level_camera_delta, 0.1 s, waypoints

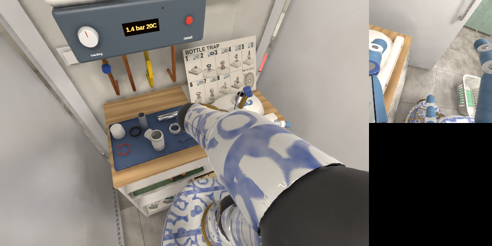R 233 428 322, 85 45 27, 21 17 -96, 142, tips 0 -82 147, 71 41 147, -71 41 147. Base. Camera 714, 0 80 61, 100 0 0

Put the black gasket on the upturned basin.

R500500500 B499483549
